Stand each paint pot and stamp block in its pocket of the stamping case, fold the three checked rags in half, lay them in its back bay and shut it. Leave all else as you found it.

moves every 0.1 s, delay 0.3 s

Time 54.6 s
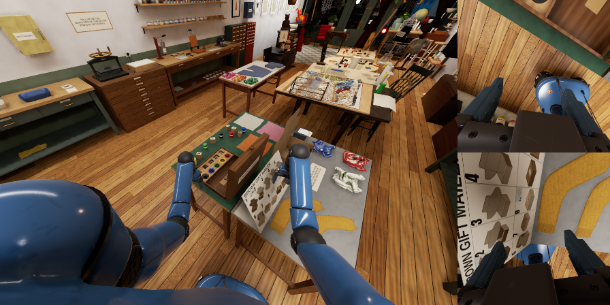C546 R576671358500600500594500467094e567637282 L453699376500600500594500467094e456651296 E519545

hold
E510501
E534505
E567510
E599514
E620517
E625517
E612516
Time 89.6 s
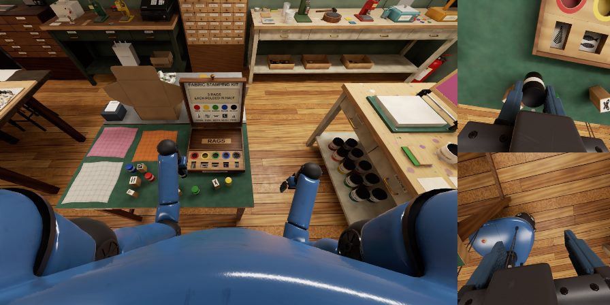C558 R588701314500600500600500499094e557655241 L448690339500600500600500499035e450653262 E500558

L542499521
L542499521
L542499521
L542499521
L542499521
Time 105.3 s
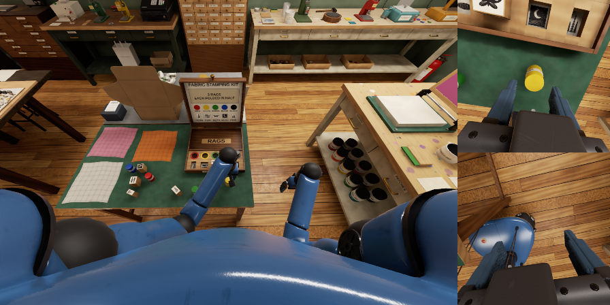C558 R588701314500600500600500499094e557655241 L505695329499600500600501499053e462652264 E500558

L499505500
L499511500
L499519500
L500523501
L500520501
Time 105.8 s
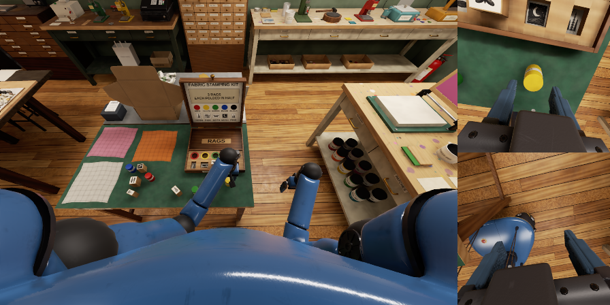C558 R588701314500600500600500499094e557655241 L505698329500600500600500499053e462652263 E500558

L499513500500500499500
L499507500
L500502500
hold
L500499500500500500495
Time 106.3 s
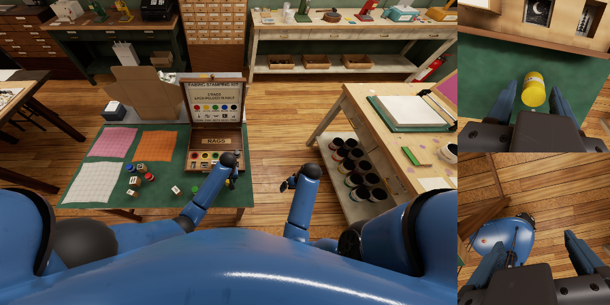C558 R588701314500600500600500499094e557655241 L504707330500600500600500499053e461653263 E500558

L500500500
hold
L500500499500500500495
hold
L500499500500500500495
hold
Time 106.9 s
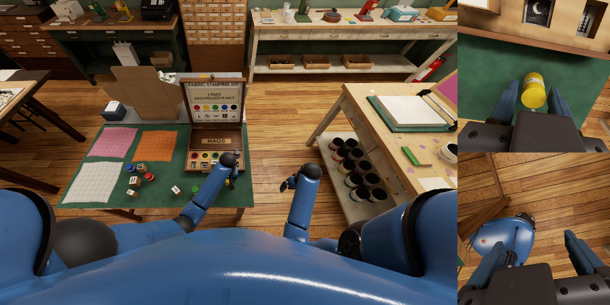C558 R588701314500600500600500499094e557655241 L504707330500600500600500499043e461653263 E500558

L500500500500500500495
hold
L500500500500500500495
hold
hold
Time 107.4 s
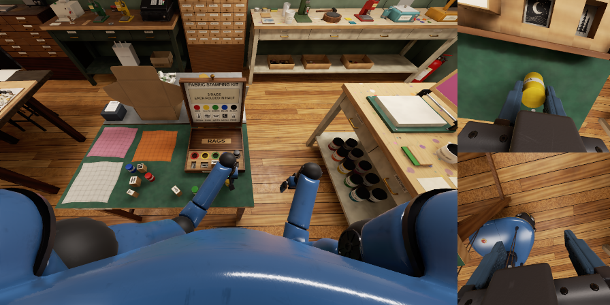C558 R588701314500600500600500499094e557655241 L504706330500600500600500499035e461653263 E500558

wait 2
L500495500
L500488500
L498478503
L494471506
L488471514
L481476523
L475485530
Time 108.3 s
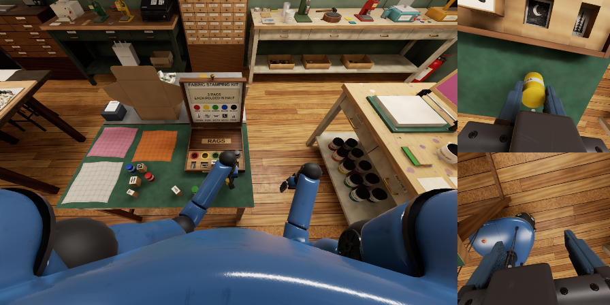C558 R588701314500600500600500499094e557655241 L504700330501600500600499498035e461652264 E500558

L472493533500500501500
L470497535
L470499536
L470499536500499500500
L470500536
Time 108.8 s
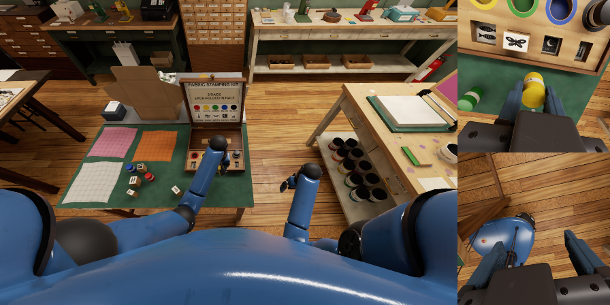C558 R588701314500600500600500499094e557655241 L492691345500600500600500498035e462649275 E500558

L471502535
L473504532
L477509528502500501500
L482511522
L488510514
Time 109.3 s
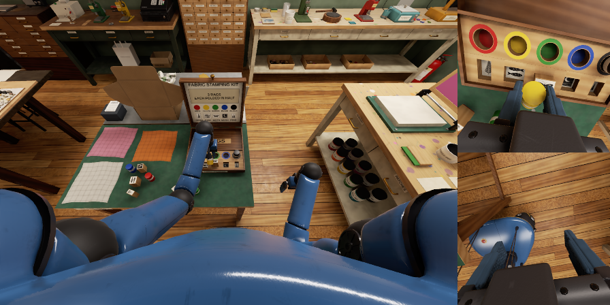C558 R588701314500600500600500499094e557655241 L476691365500600499600500499035e459643289 E500558

L493507507
L497503503
hold
hold
hold
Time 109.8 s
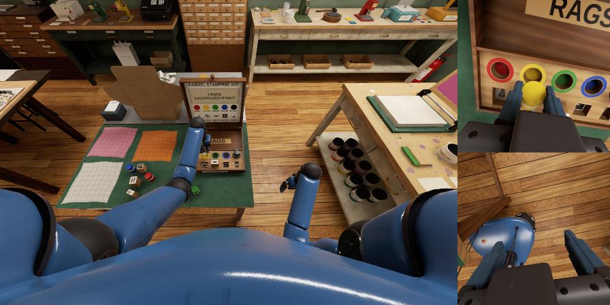C558 R588701314500600500600500499094e557655241 L468696373500600500600500499035e457640294 E500558

L500493497502500500500
L501486495504500500500
L502481490508500500500
L504480485512500500500
L506486479516500500500
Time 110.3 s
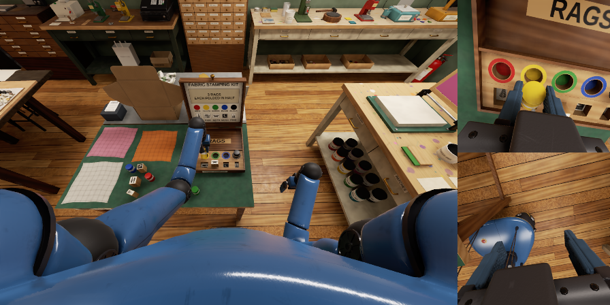C558 R588701314500600500600500499094e557655241 L469694373500600504600500499035e457642292 E500558

L509493475517500500500
L510498473517500500500
L510499472518500500500
L510498472518500500500
L510498472517500500500
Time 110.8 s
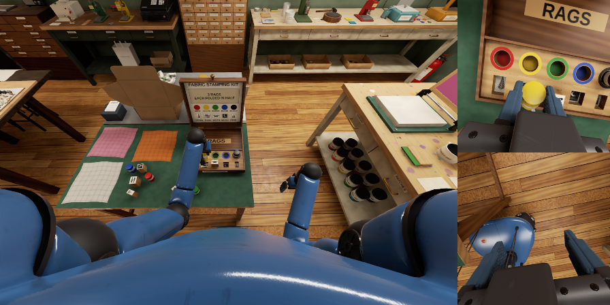C558 R588701314500600500600500499094e557655241 L472687361500595532600500499035e455652268 E500558

L511499472517500500500
L513501472518500500500
L516504470518500500500
L518507470517500499500
L516514476513501499500
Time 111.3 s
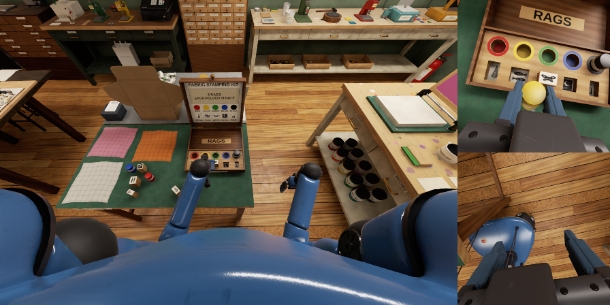C558 R588701314500600500600500499094e557655241 L478687346500579561600500500035e447655238 E500558

L511521484509501500500
L505527492
L502529497501500500500
L500525500
L500519500
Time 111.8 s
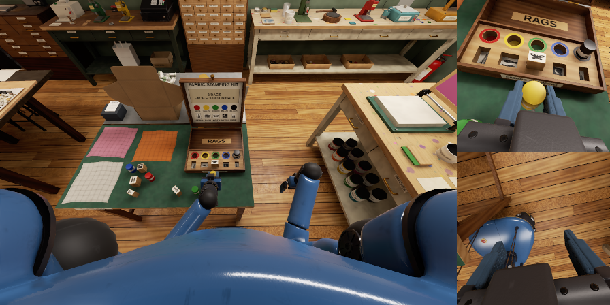C558 R588701314500600500600500499094e557655241 L485696335501564577600500499035e435652227 E500558

L500512499
L500506499
L500502500
hold
hold
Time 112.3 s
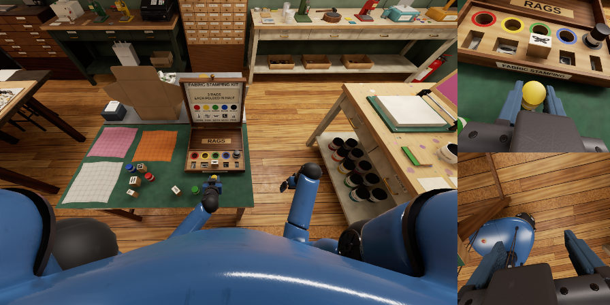C558 R588701314500600500600500499094e557655241 L485705334501564577600500499035e436652228 E500558

L500501500500500500521
hold
hold
hold
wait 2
L500499500
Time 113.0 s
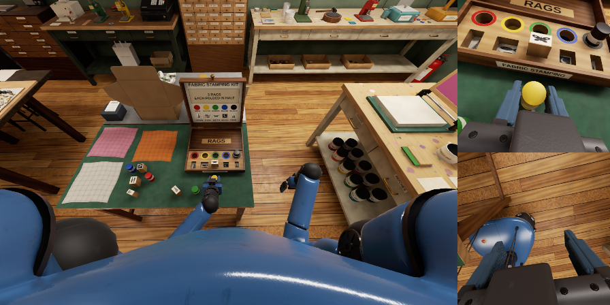C558 R588701314500600500600500499094e557655241 L485705334501564577600500499054e436652228 E500558

hold
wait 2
L500500500496500500500
L500501500492500500500
L500501499489500500500
L499502499485500500500
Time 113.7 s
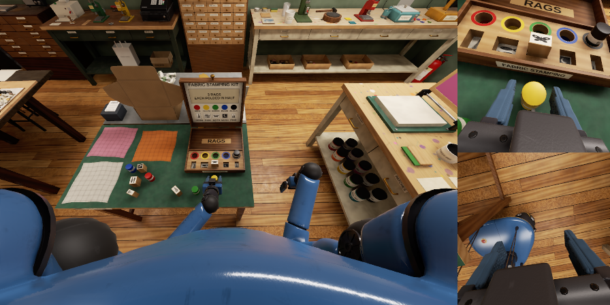C558 R588701314500600500600500499094e557655241 L485705334501566575600500499056e437652228 E500558

L500502499483500500500
L500501498484500500500
L500500498484500500500
L500501498483500500500
L500501498483500500500
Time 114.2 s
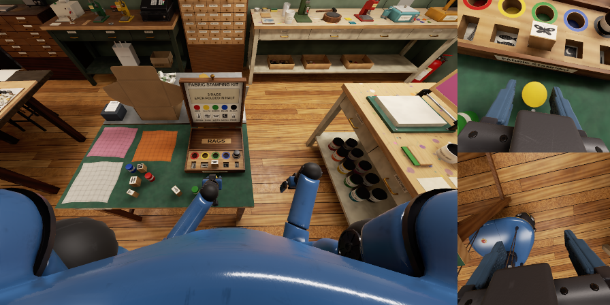C558 R588701314500600500600500499094e557655241 L485706334501583556600500499056e442654233 E500558

L500500498483500500500
L500500498484500500500
L500500497484500500500
L500500497483500500500
L500499498484500500500
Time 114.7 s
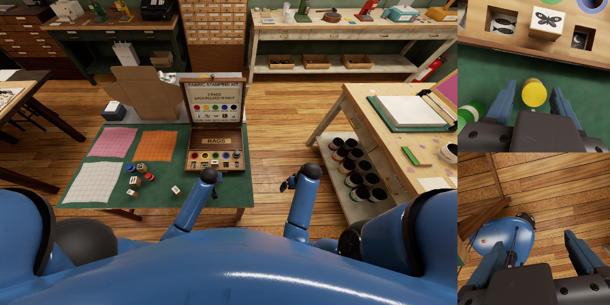C558 R588701314500600500600500499094e557655241 L485707333500596527600500499056e450655245 E500558

L500499498487500500500
L500499498490500500500
hold
hold
hold
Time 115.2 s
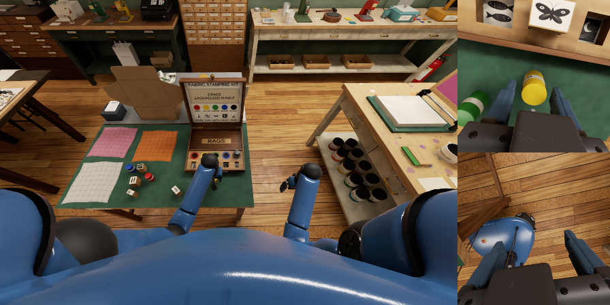C558 R588701314500600500600500499094e557655241 L485706331500600501600500499056e455654257 E500558

hold
L500500501
L500501503
L501501503
L501501503
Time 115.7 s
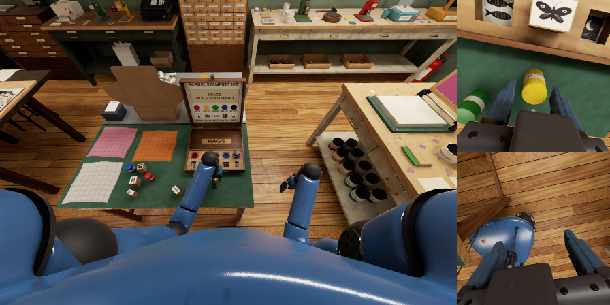C558 R588701314500600500600500499094e557655241 L485706331500600500600500499056e455654258 E500558

hold
hold
L500499500500500500494
hold
hold
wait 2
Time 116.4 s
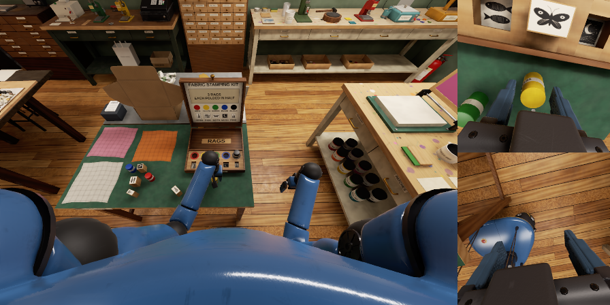C558 R588701314500600500600500499094e557655241 L485707333500600500600500499056e455654259 E500558

L500500500500500500494
hold
L500500500500500500494
hold
L500500500500500500494
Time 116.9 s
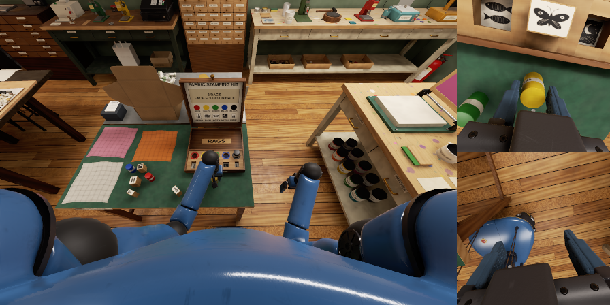C558 R588701314500600500600500499094e557655241 L485707333500600500600500499043e455654259 E500558

hold
L500500500500500500494
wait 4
L500494499
L500488499
L500478500
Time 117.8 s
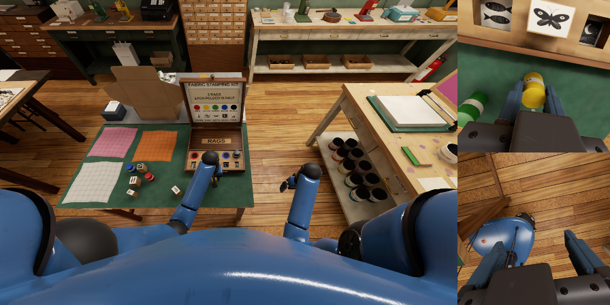C558 R588701314500600500600500499094e557655241 L485707333500600500600500499035e455654259 E500558

L500470501
L498469505
L495472510
L491479520
L487486530
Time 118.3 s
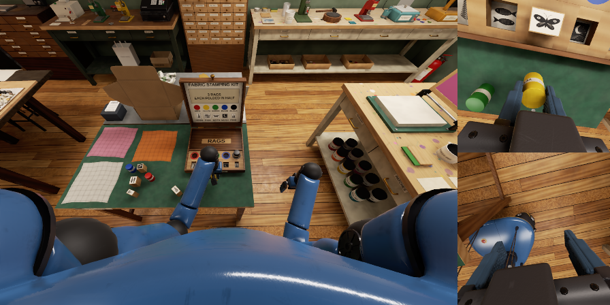C558 R588701314500600500600500499094e557655241 L485695334500600500600500499035e456653261 E500558

L485491537
L483495541
L482499543
L482501543
L483503541
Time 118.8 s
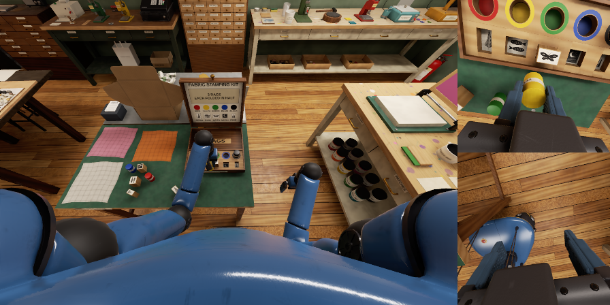C558 R588701314500600500600500499094e557655241 L478687350500600499600500499035e458649276 E500558

L484503538
L488502529
L492501518
L496501508
hold
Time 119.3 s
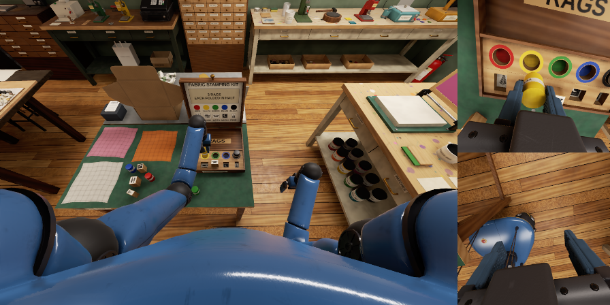C558 R588701314500600500600500499094e557655241 L469689371500600499600500499035e457641293 E500558

hold
hold
hold
hold
L500504500500499500500
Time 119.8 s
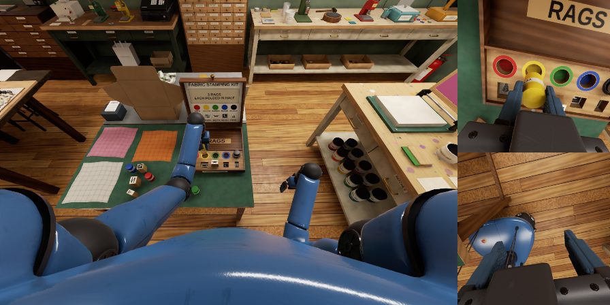C558 R588701314500600500600500499094e557655241 L468689373500600500600500499035e457640295 E500558

L500509500
L500515500
L500518500
L500516499
L500513499
L500511500
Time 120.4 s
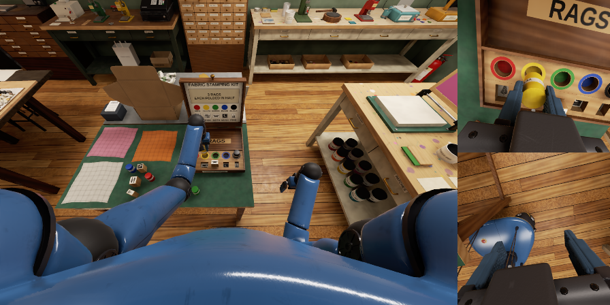C558 R588701314500600500600500499094e557655241 L468694373500600500600500500035e457640295 E500558

L500509500
L500509500
L500509500
L500508500
L500506500
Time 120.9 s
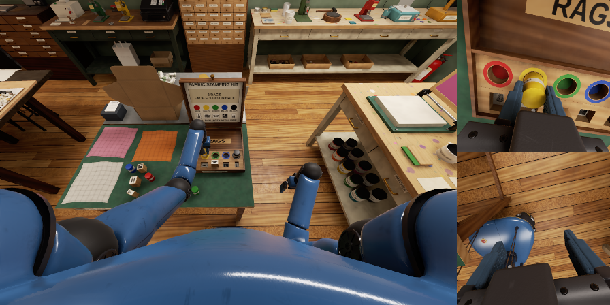C558 R588701314500600500600500499094e557655241 L468701373500600500600500500035e457640294 E500558

hold
hold
L500501499500499501512
hold
hold
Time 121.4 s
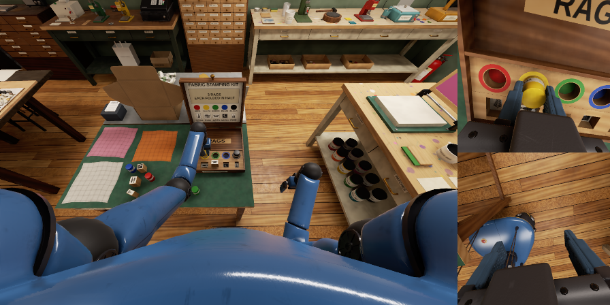C558 R588701314500600500600500499094e557655241 L468704374500600500600500500035e457640295 E500558

hold
hold
L499499500
hold
hold
hold
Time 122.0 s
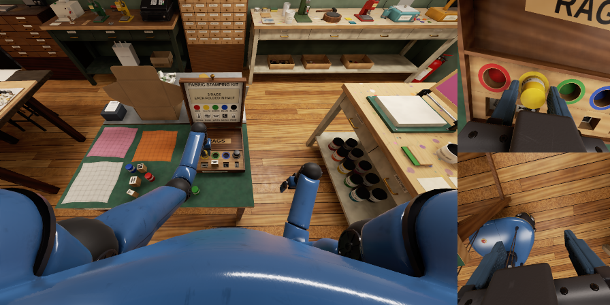C558 R588701314500600500600500499094e557655241 L468705373499600500600501501047e457640294 E500558

L500494500
L500488499
L500481495
L499476488500501499503
L497479476
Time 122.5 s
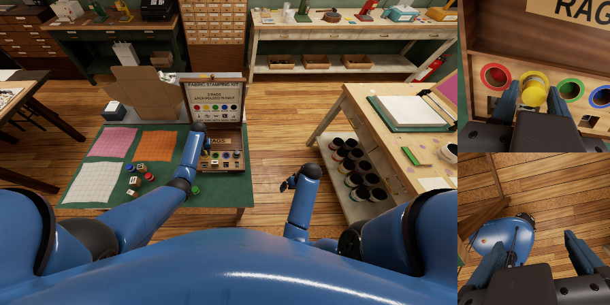C558 R588701314500600500600500499094e557655241 L468702373499600500600501501047e457641294 E500558

L495486464499501500504
L493494456
L493499453499500500506
L493502452
L493503451500501500507
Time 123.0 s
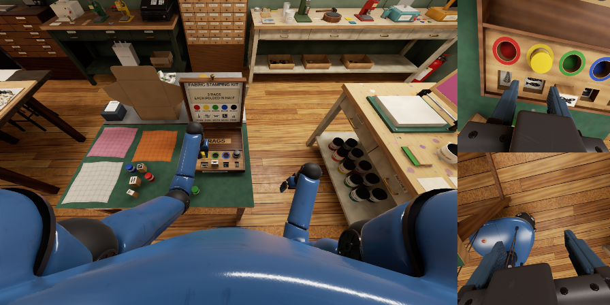C558 R588701314500600500600500499094e557655241 L466693359500600500600500499047e455648281 E500558

L493503451
L493503452
L493503454
L494502458
L496501468
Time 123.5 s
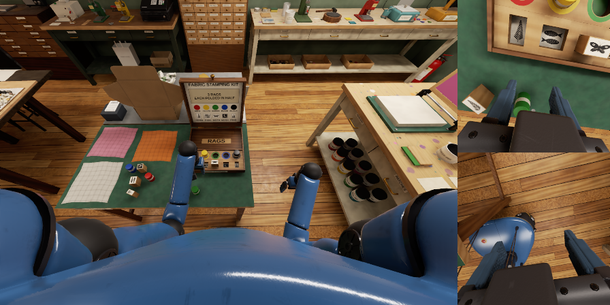C558 R588701314500600500600500499094e557655241 L462694332500600500600500498054e451654255 E500558

L497501480
L498501491
hold
hold
hold
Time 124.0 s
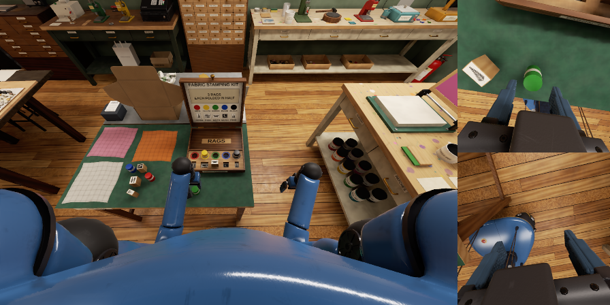C558 R588701314500600500600500499094e557655241 L459695317500600500600500498054e449655240 E500558

L500505499
L500512499
L501519500
L501524500
L500521500
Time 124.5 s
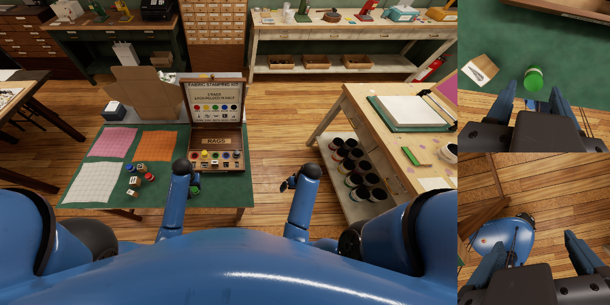C558 R588701314500600500600500499094e557655241 L459698317500600500600500498054e449655240 E500558

L500514500
L500507499
L500502499
hold
L500499500500500500494
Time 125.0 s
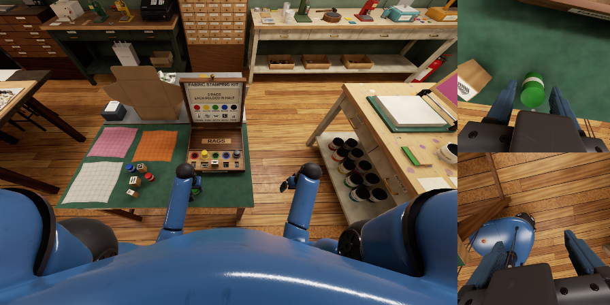C558 R588701314500600500600500499094e557655241 L460707317500600500600500498054e449655238 E500558

hold
hold
L500500500500500500494
hold
L500500500500500500494
hold
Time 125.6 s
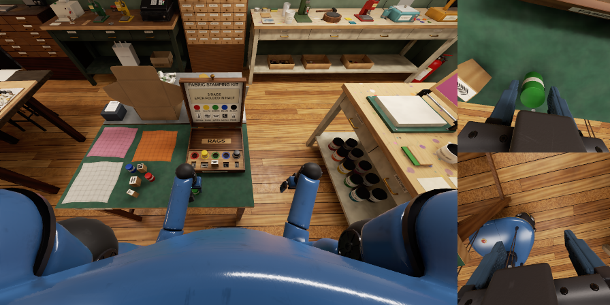C558 R588701314500600500600500499094e557655241 L460707317500600500600500498042e449655238 E500558

L500500500500500500494
hold
L500500500500500500494
hold
hold
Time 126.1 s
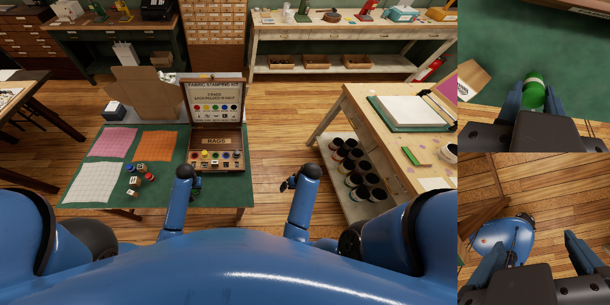C558 R588701314500600500600500499094e557655241 L460707317500600500600500498035e449655238 E500558

L500495500
L500488500
L500479500
L500472501
L502469504
L504471509
L508479518
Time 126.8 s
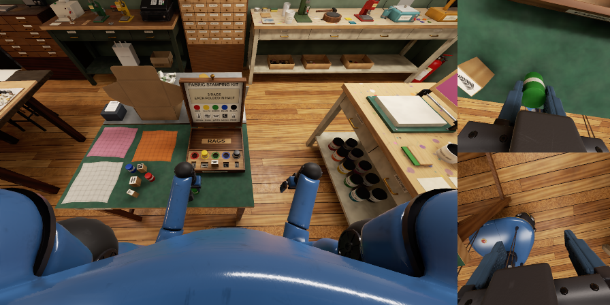C558 R588701314500600500600500499094e557655241 L460700317500600500600500498035e449655239 E500558

L511485527
L514491534
L517495539
L518497541
L518498541501499499500
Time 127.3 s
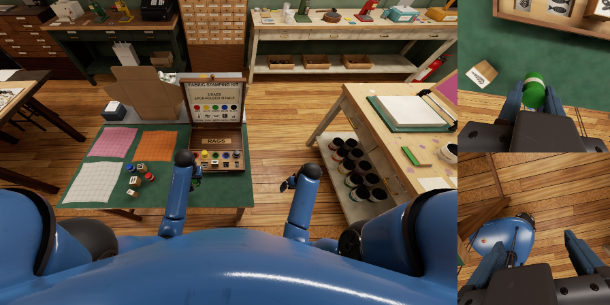C558 R588701314500600500600500499094e557655241 L464688327500600500600500498035e452655254 E500558

L518499542
L518501541
L518502541
L518502541
L518502540
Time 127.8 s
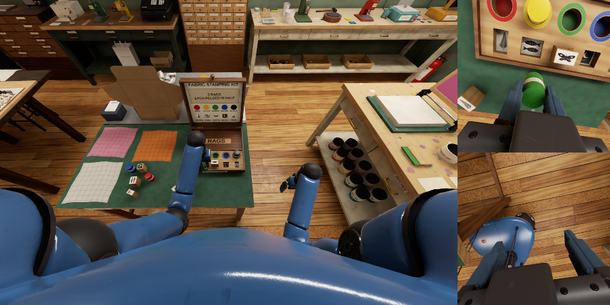C558 R588701314500600500600500499094e557655241 L474688349500600500600500499035e457649276 E500558

L516502537
L512501528
L507500517
L503500507
hold
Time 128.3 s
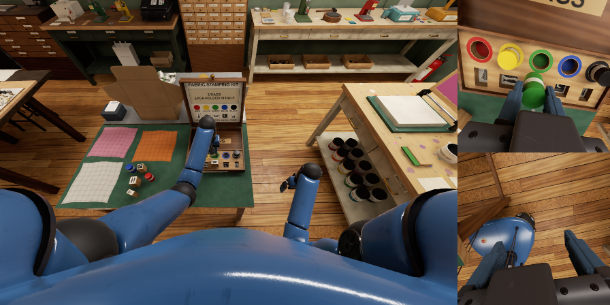C558 R588701314500600500600500499094e557655241 L483689370500600500600500499035e463639295 E500558

hold
hold
L500504500
L500510500500499501500
L500515499
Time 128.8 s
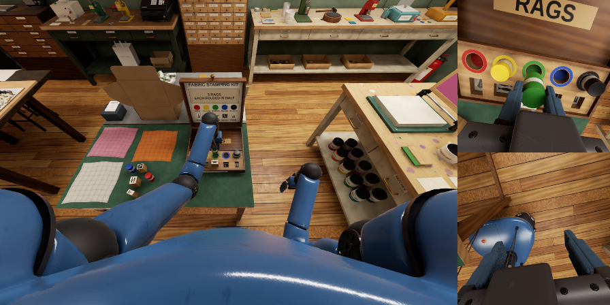C558 R588701314500600500600500499094e557655241 L485689373501600500600499499035e464638297 E500558

L500518499
L500517499
L500513499
L500510499
L500509500
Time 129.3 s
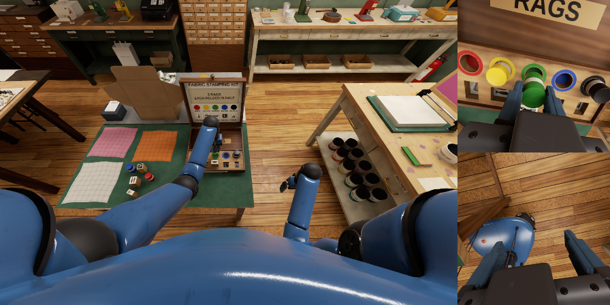C558 R588701314500600500600500499094e557655241 L485697373500600500600500500035e464638296 E500558

L500509500
L500509500
L500508500
L500506500
L500503500
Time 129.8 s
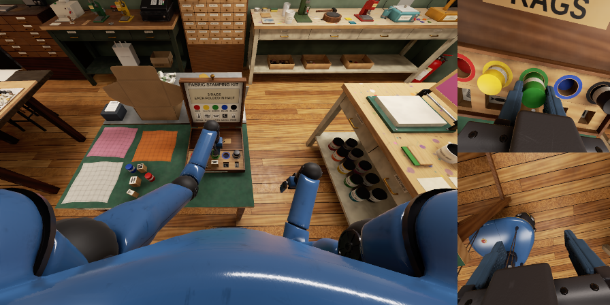C558 R588701314500600500600500499094e557655241 L485702373500600500600500500035e464638296 E500558

hold
hold
L500501500499500500512
hold
hold
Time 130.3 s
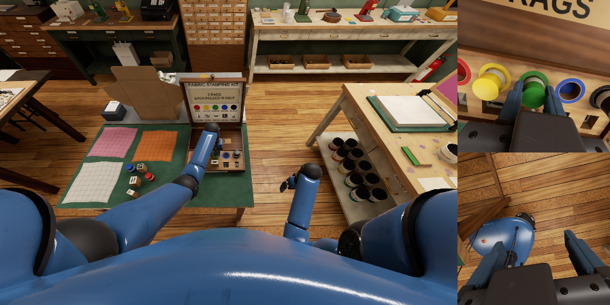C558 R588701314500600500600500499094e557655241 L485705373500600500600500500035e464638296 E500558

hold
hold
hold
hold
L500499499
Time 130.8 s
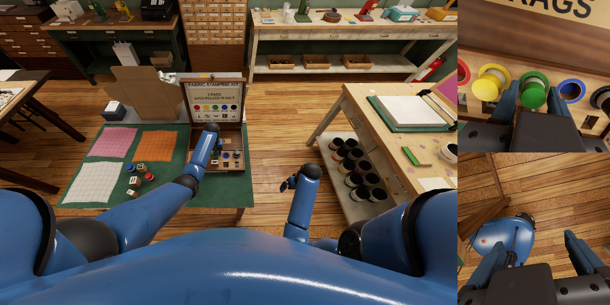C558 R588701314500600500600500499094e557655241 L485705373500600499600500500047e464638297 E500558

hold
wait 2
L500495500
L499488500
L497481497500499500500
L492476491500496500500
